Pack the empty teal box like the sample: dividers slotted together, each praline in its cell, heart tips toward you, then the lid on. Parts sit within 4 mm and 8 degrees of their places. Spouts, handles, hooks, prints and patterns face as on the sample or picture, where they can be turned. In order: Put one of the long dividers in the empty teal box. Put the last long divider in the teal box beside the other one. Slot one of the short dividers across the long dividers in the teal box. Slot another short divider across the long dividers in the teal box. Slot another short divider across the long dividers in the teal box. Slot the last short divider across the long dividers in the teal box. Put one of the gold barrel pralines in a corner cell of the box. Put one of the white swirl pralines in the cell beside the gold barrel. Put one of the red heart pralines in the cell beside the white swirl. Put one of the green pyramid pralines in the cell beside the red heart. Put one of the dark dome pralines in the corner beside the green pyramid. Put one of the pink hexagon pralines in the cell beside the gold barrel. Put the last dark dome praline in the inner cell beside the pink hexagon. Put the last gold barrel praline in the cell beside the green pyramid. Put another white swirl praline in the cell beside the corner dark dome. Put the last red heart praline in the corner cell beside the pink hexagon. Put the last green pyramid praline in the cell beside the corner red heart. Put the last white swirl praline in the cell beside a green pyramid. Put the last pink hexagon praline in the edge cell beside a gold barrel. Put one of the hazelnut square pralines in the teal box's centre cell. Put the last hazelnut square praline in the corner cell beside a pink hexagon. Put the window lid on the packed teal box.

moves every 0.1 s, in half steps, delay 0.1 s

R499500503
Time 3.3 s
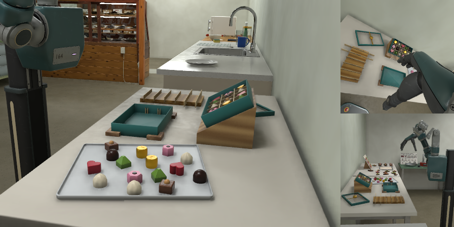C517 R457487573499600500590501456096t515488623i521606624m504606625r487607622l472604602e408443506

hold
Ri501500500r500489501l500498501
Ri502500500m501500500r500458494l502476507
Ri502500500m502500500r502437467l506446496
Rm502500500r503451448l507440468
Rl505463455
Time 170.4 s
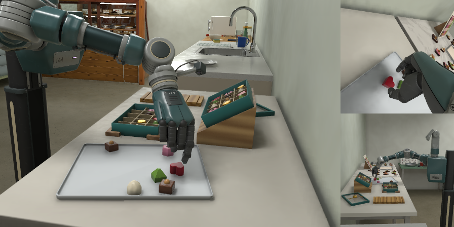C517 R505576425499600501538501407028t515517624i515576625m506543574r490541566l479539559e415507452

R498534504
R498520504t500504500i500495500
R498508504i500496500
Rt500503500i500495500
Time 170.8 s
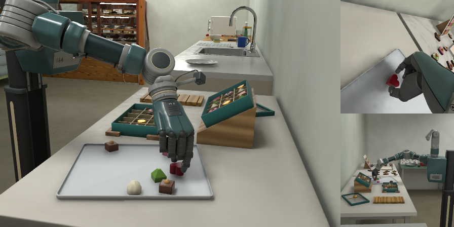C517 R505583425499600501538501407021t515522624i515571625m506543574r490541566l479539559e415510452

Rt500503501i500495500
Ri500495500
Rt500503500i500495500
Rt500502500i500498500
R499496503t500505499i500496499m500500499r500500498l500500499
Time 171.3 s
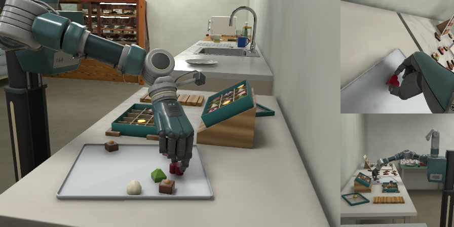C517 R505583425499600501538501407015t515524625i515566626m506543574r490541566l479539559e415510452

R499492503498504501500m500500497r500500497l501500497
R499492503498516501500t500506499i500495499r500500497
R498494501500528500500i501495499m500500497r500500497
R497498502500534500500m500500497r500501498l500501498
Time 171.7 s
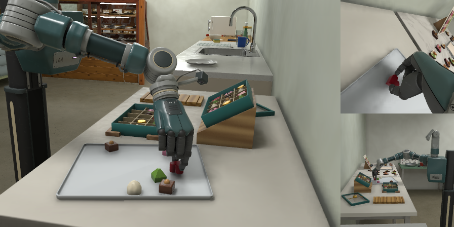C517 R505582425499600500531501405014t515525624i515566626m506543571r490540563l479539557e417509453

R498498504500536500500r500501498e530500521
R498498504500536500500
R497498502500536500500
R495504503500536500500
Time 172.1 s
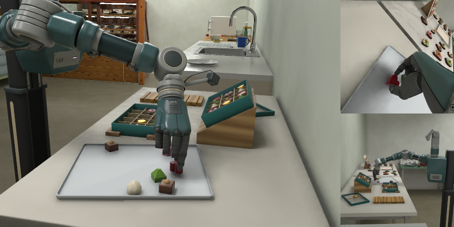C517 R505582425499600501506501400014t515525625i515566626m506543568r490541561l479540555e422509457

R497506502500534500500
R498504504500522500500
R498500504
R497498502
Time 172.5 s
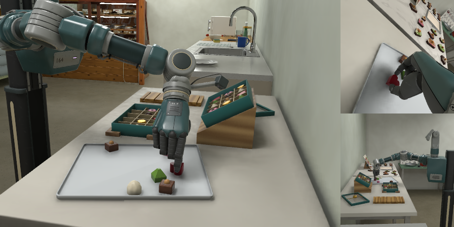C517 R505583425499600501487501401014t515526625i515566626m506543568r490541561l479540555e428511460

hold
hold
hold
R499498503497500499500t500503500i500498500
R499496503t500499500i500499500
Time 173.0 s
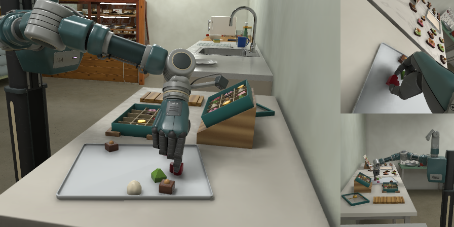C517 R504583425499600501487501401014t515525625i515565626m506543568r490541561l479540555e428511460

R499494503i500501500
R498490501t500498500i500502500
R498484501t500498500i500503500
R498478504t500497500i500503500
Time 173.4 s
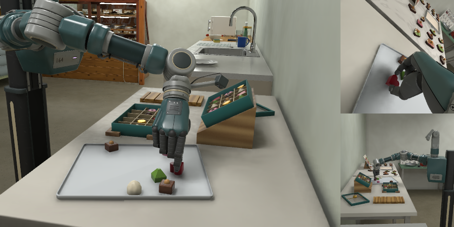C517 R505582425499600500486500401016t515524625i515567626m506543568r490541561l479540555e428511460

R498472504t500493500i500508500m500500502r500500502l500500502
R499470503t501495500m500499503
R499480503m500500504r500500502
Rt500499500m500501504r500500502l500500502
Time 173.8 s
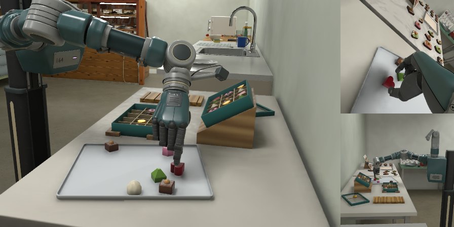C517 R505577425500600500487500401025t515518625i515574626m506543570r490541562l478540557e427509460

Rr500500502
hold
R499502503t500504500i500496500r500499502l501499501
R499516503t500506500i500494500
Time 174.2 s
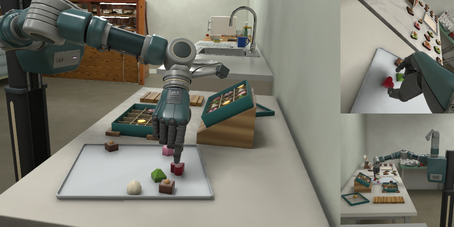C517 R505576425499600500486500401028t515517625i515576626m506544574r490541565l478540559e427508460

R502530503500502500500t500506500i500493500
R500532504t500505500i500493500
R500522504t500505500i500493500
Rt500505500i500493500
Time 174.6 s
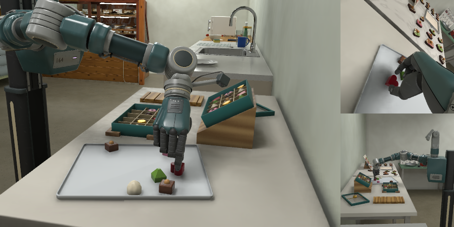C517 R505582425499600501485500401016t515524625i515567626m506544574r490540566l479539559e428511461

R498502504t500502499i500497499
Rt500505499i500493498m500500499r500500499l500500499
Rm500500497r500500497l500500498
Ri500495499l500500497
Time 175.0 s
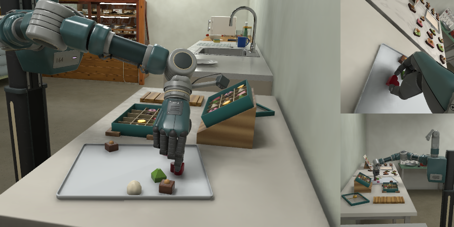C517 R505583425500600500486500401014t515525625i515565626m506544574r490540565l479539559e428512461

Rm500500497r500500497
hold
R499500503i501495499m500500497r500501498l500501499
R499488503
R497474507
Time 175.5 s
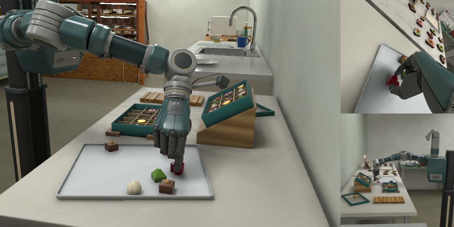C517 R505583425500600501486500401014t515525625i515565626m506544570r490540562l479539556e428512461

R492462522500490500500
R488460541500478500500
R484466556498468501500
R482474564498462501500
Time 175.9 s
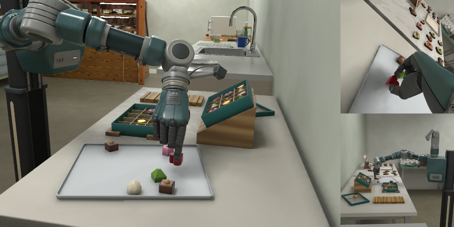C517 R504577429499600501493501400014t515525625i515564626m506544568r490541561l478540555e425507459

R481482567500460500500
R482486569501460502500
R482488569501460502500
R482488569500460500500
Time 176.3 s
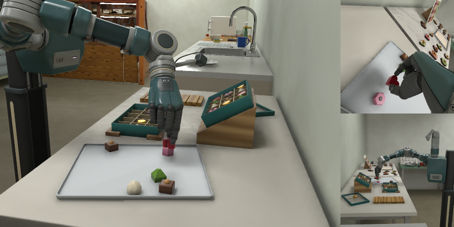C517 R500573442499600500520500402014t515525625i515564626m506544568r490541561l478540555e416502454

R481490567500460500500
R481492567500460500500e473486491
R481494567501460502500
R482494569501460502500
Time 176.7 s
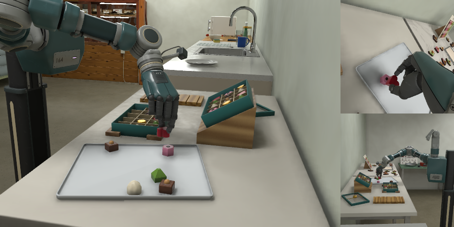C517 R497571455499600499547499412014t515525625i515564626m506544568r490541561l478540555e409499452

R482494569502460499500
R482494569500460500500
R481496567500462500500
R482496569501462502500
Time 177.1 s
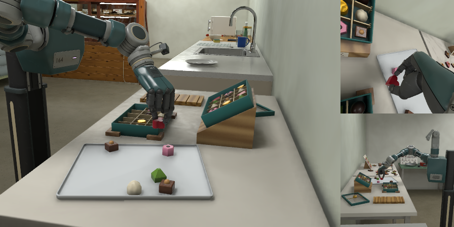C517 R493570469499600499571500429014t515525625i515564626m506544568r490541561l478540555e405497450

R481496567500460500500
R481496567500460500500
R481498567500460500500
R482498569501460502500
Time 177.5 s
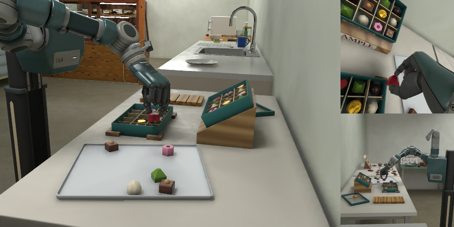C517 R490569482499600498587500451014t515525625i515564626m506544568r490541561l478540555e402497449

R482498569501460502500e494492499
R482498569500460500500
R481500570500460500500
R480502568500460500500
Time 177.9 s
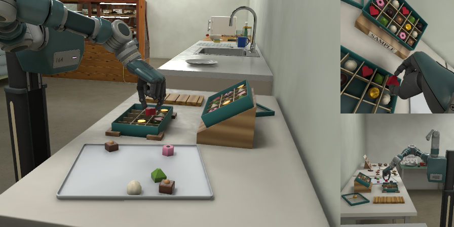C517 R486569496500600498598500478014t515525625i515564626m506544568r490541561l478540555e402496450

R481502567500462500500
R481502567500462500500
R482502569501460502500
R482502569501460502500
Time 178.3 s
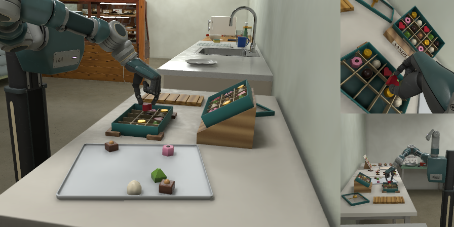C517 R482569509500600498600500506014t515525625i515564626m506544568r490541561l478540555e404496450

R481504567500460500500e518494510
R481506567502460499500e520490513
R481508567500460500500e525494513
R481510567500462500500
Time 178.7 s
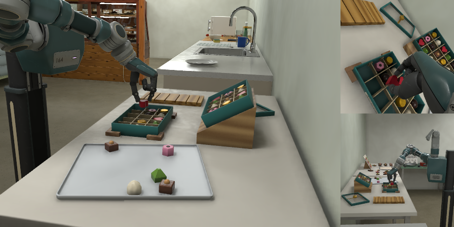C517 R479570521500600498595500531014t515525625i515564626m506544568r490541561l478540555e408494453

R484512563500464500500
R484516553500470500500
R490522535500480500500
R493526519501490502500
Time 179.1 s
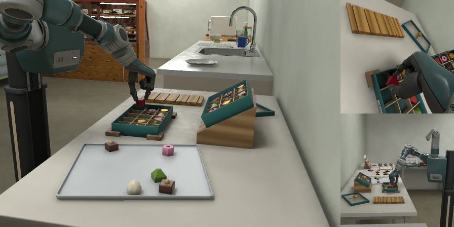C517 R476572534501600498583500555014t515525625i515564626m506544568r490541561l478540555e415495456

R497518507
Rt501506499i500496499l500500499
R499500503
hold
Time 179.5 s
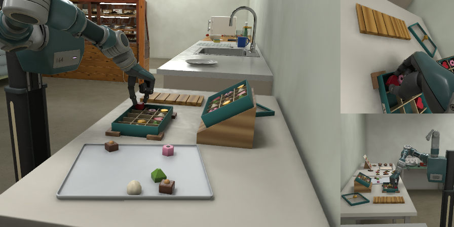C517 R475576537500600498579501561014t515525625i515564626m506544568r490541561l478540555e417497457

Rt501504499i501497499
R501502502502498499500t500501500i500499500
R501504502503496501500t500499500i500501500
R501504502503498501500t500498500
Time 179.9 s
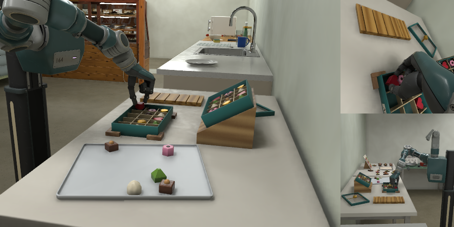C517 R475576537500600499579501561014t515526625i515565626m506544568r490541561l478540555e417497456

Rt500498500i500502500
R499494503t500497500i500505500m500500501r500500501l500500501
R499486503i500506500m500500502r500500502l500499502
R498476501t500499500i500504500m500500502r500499503l501499504
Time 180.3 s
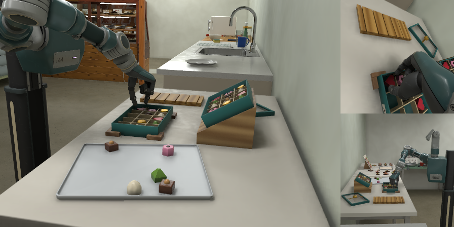C517 R475577537500600500579500562018t515523625i515568626m506544568r490541561l478540555e417498456

R500470496500504500500m500500502r500499503l501499503
R503472472500514500500m500500502
R509476447500524500500m500500502r500500502l500500501e459488484
R512482426500532500500m500500502e448492479
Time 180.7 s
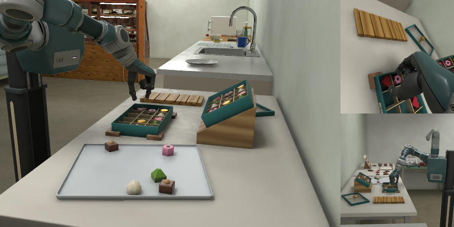C517 R476571535500600500581500559021t515522625i515572626m506544571r490540565l479539558e413495455

R513486418500538500500m500500502
R514490415498540501500
R514492415498540501500m500500501
R514494415498540501500
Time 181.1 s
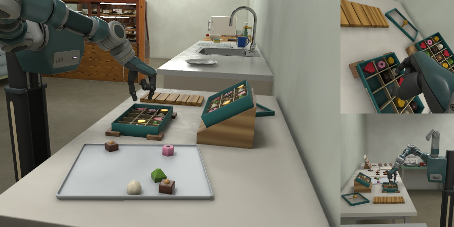C517 R478568518500600501593500536021t515522625i515572626m507544573r490540566l479539559e403494451

R513496413499540498500i500499500
R513496413499540498500e465506490
R513498413500540500500
R514498415498540501500
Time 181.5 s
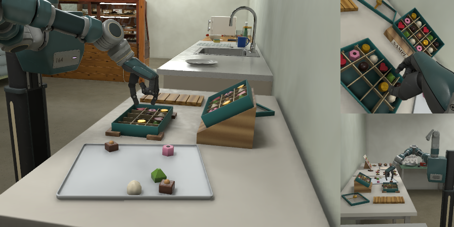C517 R481568499500600501600500508021t515522625i515571626m507544574r490540566l479539559e394496447

R514500415498540501500
R513500413498540501500
R513500413500540500500
R513500413499540498500e494502499
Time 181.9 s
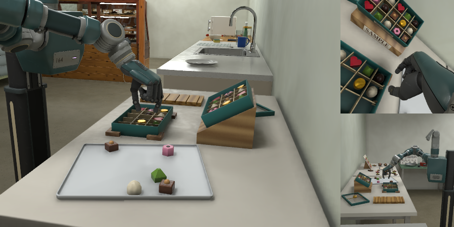C517 R484568481500600501598501480021t515522625i515571626m507544574r490540566l479539559e390498446

R514502415497540499500
R514502415497540499500
R514504415498540501500
R515504412500540500500
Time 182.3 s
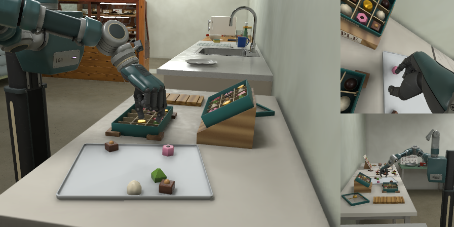C517 R487568463500600500588500453021t515522625i515571626m507544574r490540566l479539559e390498446

R513504413500540500500
R513506413497540499500
R514506415497540499500
R514510415498540501500e530522502
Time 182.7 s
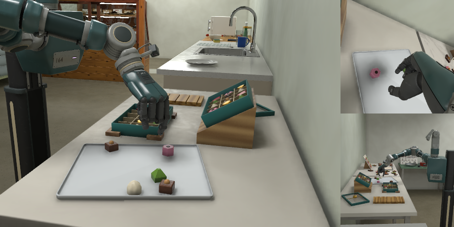C517 R490570444500600501571501430021t515522625i515571626m507544574r490540566l479539559e393500446

R514510415500538500500
R511514421499536498500
R511516429497534499500
R509520447497526499500
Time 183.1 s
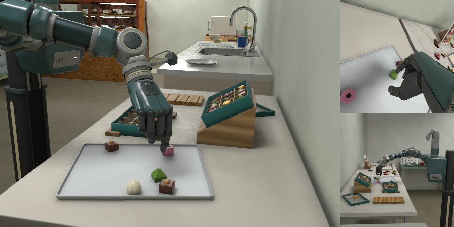C517 R493572428500600501552501415021t515522625i515571626m507544574r490540566l479539559e399504447

R506520465498518501500
R501512483
hold
R498498504499500498500
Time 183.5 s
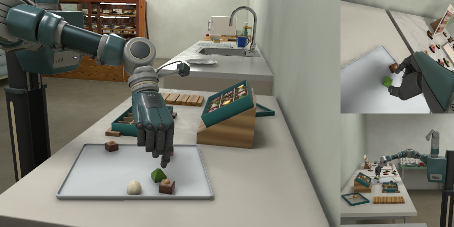C517 R495576417499600501536501407021t515522625i515571626m507544574r490540566l479539559e405506448

hold
hold
R499516503t500505500i500495500
R499532503t500507500i500493500
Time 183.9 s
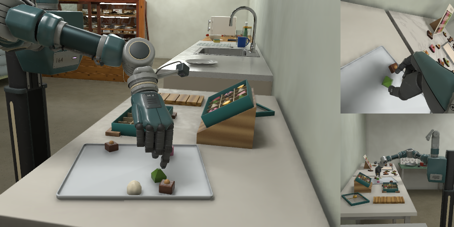C517 R494576417500600500536500407021t515522625i515571626m507544574r490540566l479539559e404506448

R499532503i500493499
R499520503500502500500t500506499i500493499
Rt499505500i500494500
R498502504t499505500
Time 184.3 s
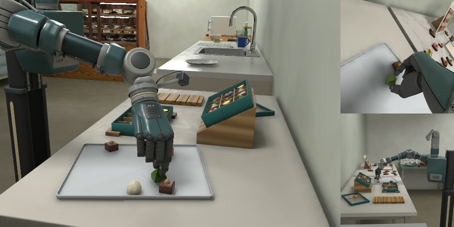C517 R495582417500600500536501407009t515529625i515563625m507544574r490540566l479539559e406509448

Rt500504500i501495500
Rt501502499i501497499
Rt501504498i501495498m500500498r500500498l500500499
Rm500500497r500500497l500501498
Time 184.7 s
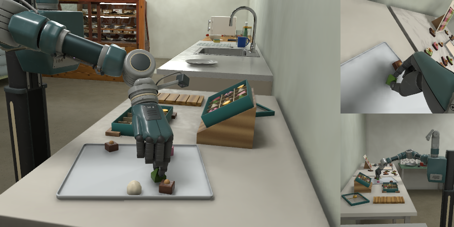C517 R494582417500600500536501407004t515532625i516559626m507544574r490540566l479539559e406509448

Rt500506499i500495499m500500497l501500497
R499498503m500500497r500500497l501501498
Rr499501498l500501498
R499496503m500500498
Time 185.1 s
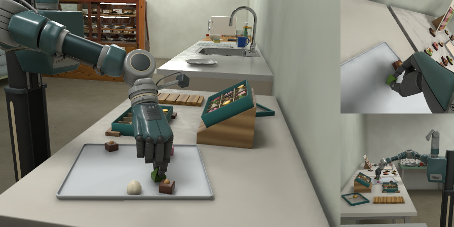C517 R494583417500600500536501407003t515533625i516558626m507544570r491540562l479540556e406509448

R499486503
R498472508
R492458529500504500500
R486456556500508500500
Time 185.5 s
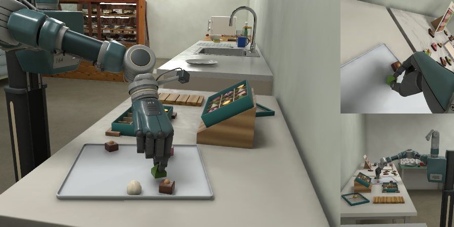C517 R494579418500600500535501406003t515533625i516558626m507544569r490541561l478540555e405508448

R482460586500512500500
R479470604500514500500e503470508
R477478612498516501500
R476484613501516502500
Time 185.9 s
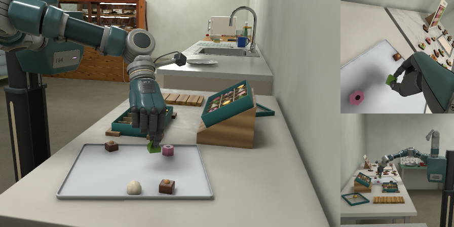C517 R491572435500600500527500404003t515533625i516558626m507544569r490541561l478540555e403502448

R476488613501518502500
R474492614501518502500
R476492618501516502500
R476494618501516502500
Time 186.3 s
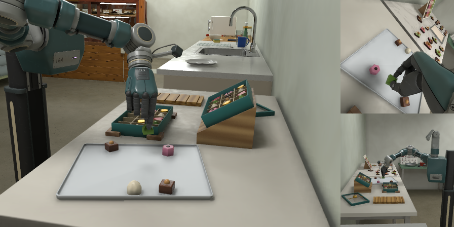C517 R485570458500600500515500401003t515533625i516558626m507544568r490541561l478540555e407498451

R477496615500518500500e547484529
R477498615501518502500e554484536
R477498615501516502500
R475502616501516502500
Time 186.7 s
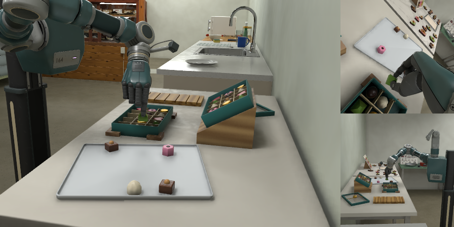C517 R481568481500600500503500400003t515533625i516558626m507544568r490541561l478540555e417495457

R475504616502516499500e562484555
R475504616503518501500e562472567
R477506615501518502500e563466579
R476512613501516502500e560474582
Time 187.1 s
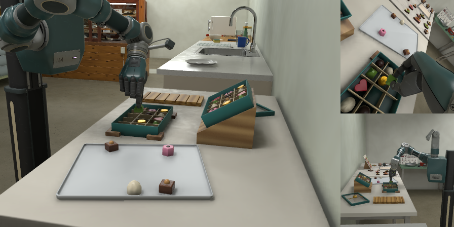C517 R476569505500600500491500400003t515533625i516558626m507544568r490541561l478540555e430491469

R479516600500514500500e555492574
R480522584500512500500e547512558
R489528553501508502500e533520536
R496528527
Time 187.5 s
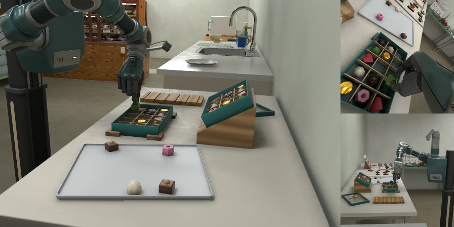C517 R471573524500600499482499402003t515533625i516558626m507544568r490541561l478540555e441488484

R498518508
hold
hold
hold
